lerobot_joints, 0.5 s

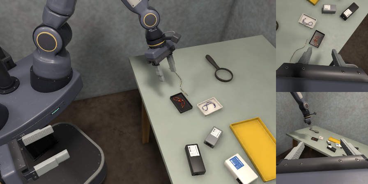R joints 6 26 -5 123 81 70 8, 414 -48 280, 22 97 -7, 92 -18 34, 110. L joints 35 11 -2 115 8 20 130, 417 430 158, 47 0 -88, -1 -100 0, 60. Torso joints 532. Camera 741 -121 793, -42 49 -77, 75 66 1
{"right_j1.pos": 6.2, "right_j2.pos": 26.4, "right_j3.pos": -4.9, "right_j4.pos": 123.2, "right_j5.pos": 81.5, "right_j6.pos": 70.0, "right_j7.pos": 8.0, "right_grip.pos": 100, "left_j1.pos": 34.9, "left_j2.pos": 11.0, "left_j3.pos": -2.4, "left_j4.pos": 115.4, "left_j5.pos": 8.4, "left_j6.pos": 20.1, "left_j7.pos": 130.4, "left_grip.pos": 54, "t1.pos": 532.0}

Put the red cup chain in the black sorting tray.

{"right_j1.pos": 6.2, "right_j2.pos": 26.4, "right_j3.pos": -4.9, "right_j4.pos": 123.2, "right_j5.pos": 81.5, "right_j6.pos": 69.9, "right_j7.pos": 7.9, "right_grip.pos": 100, "left_j1.pos": 34.1, "left_j2.pos": 8.9, "left_j3.pos": -2.9, "left_j4.pos": 116.8, "left_j5.pos": 7.6, "left_j6.pos": 21.1, "left_j7.pos": 131.2, "left_grip.pos": 54, "t1.pos": 532.0}
